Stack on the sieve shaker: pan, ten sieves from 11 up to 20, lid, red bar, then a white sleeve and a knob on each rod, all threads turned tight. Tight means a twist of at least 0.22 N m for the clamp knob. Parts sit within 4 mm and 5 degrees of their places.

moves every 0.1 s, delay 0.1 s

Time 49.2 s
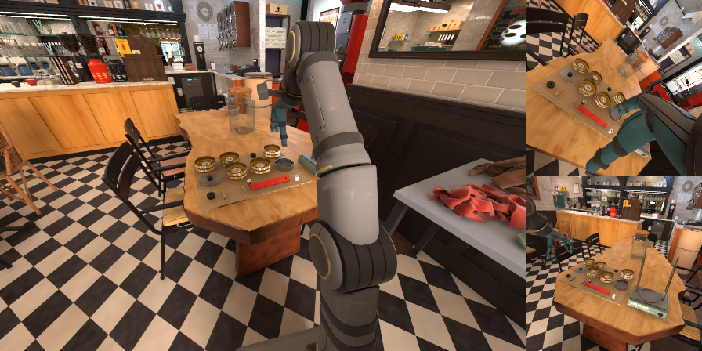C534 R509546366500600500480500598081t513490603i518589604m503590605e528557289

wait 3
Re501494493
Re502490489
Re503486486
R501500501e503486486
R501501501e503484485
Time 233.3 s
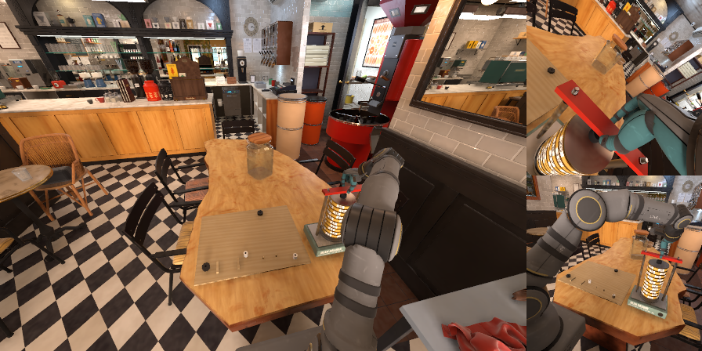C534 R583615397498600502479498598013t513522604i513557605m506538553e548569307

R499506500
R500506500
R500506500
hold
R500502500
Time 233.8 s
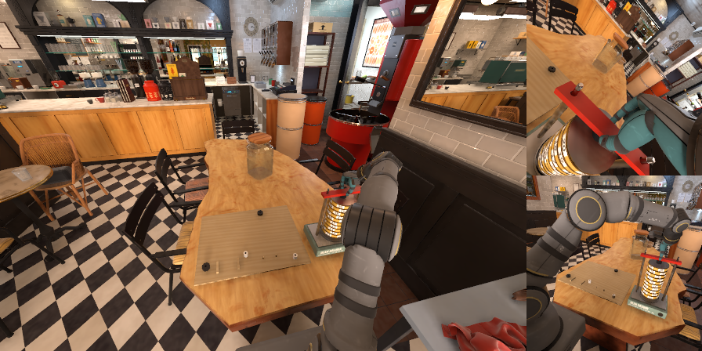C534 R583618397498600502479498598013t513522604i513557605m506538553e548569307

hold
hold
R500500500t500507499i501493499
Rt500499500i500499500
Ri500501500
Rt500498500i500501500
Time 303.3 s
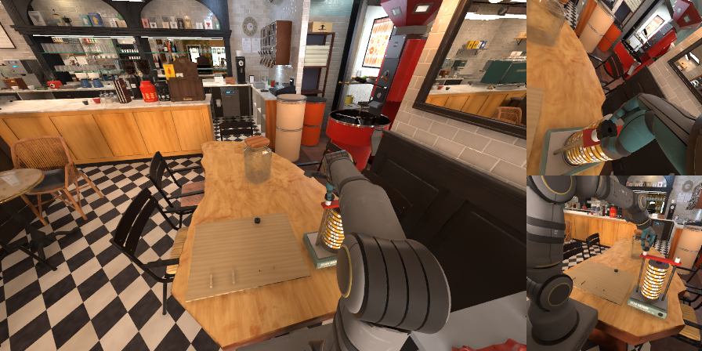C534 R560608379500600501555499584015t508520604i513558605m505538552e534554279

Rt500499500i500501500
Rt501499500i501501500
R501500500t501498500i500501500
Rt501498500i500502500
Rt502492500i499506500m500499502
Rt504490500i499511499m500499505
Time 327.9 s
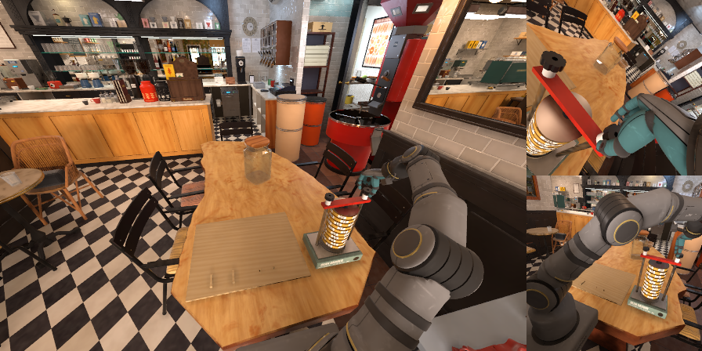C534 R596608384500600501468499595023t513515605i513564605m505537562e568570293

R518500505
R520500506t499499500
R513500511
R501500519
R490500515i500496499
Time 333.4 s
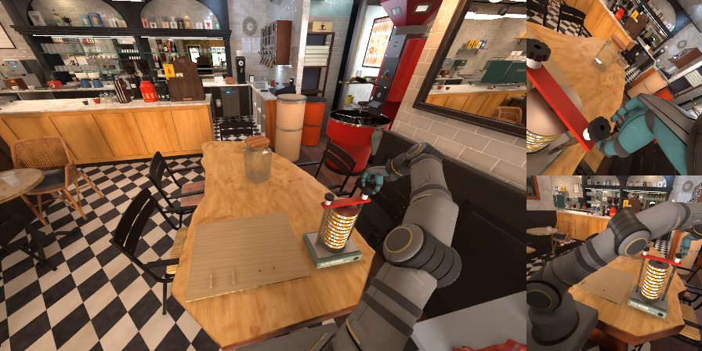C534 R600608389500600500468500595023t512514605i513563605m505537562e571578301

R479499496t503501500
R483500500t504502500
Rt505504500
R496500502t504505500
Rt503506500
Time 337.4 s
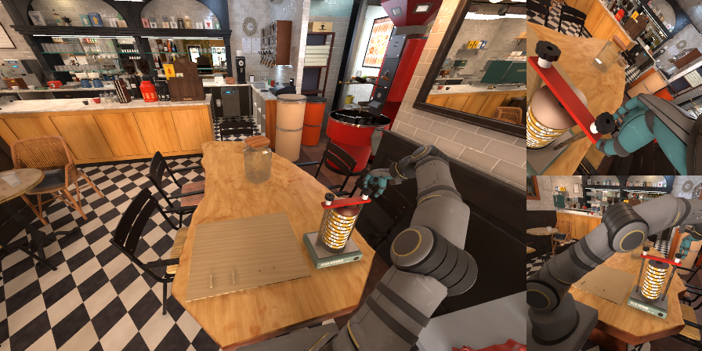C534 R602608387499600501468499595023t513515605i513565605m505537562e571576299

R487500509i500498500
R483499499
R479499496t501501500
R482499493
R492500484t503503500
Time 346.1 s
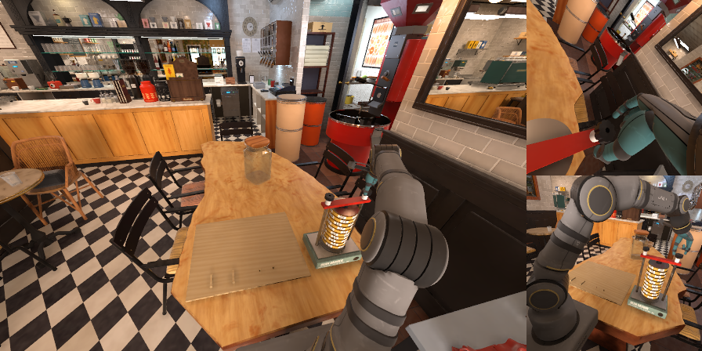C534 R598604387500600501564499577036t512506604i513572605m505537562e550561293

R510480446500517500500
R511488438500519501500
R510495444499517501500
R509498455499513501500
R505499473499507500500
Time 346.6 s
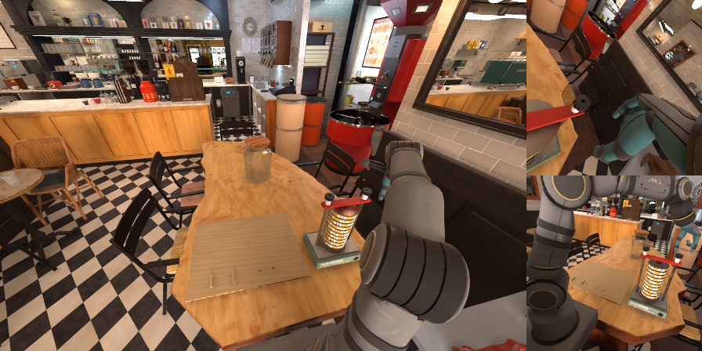C534 R603597365500600502580499560036t512506604i513572605m505537562e541554280

R503500487
hold
hold
hold
hold
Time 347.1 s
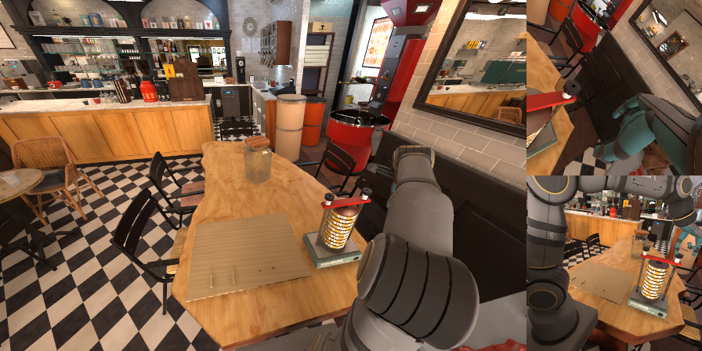C534 R604597360500600501583499556036t512506604i513572605m505537562e539554277

hold
hold
hold
hold
hold
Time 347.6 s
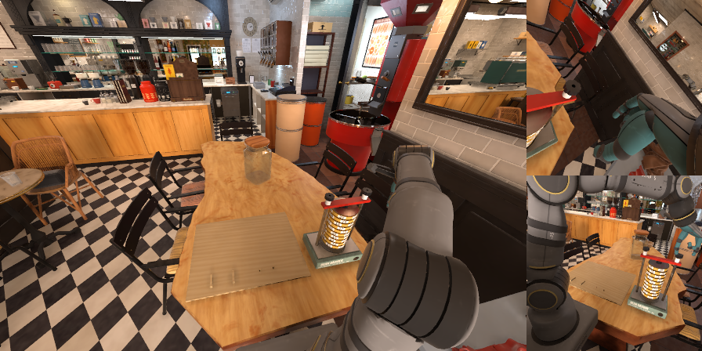C534 R604597360500600501583500556036t512506604i513572605m505537562e540554278

done
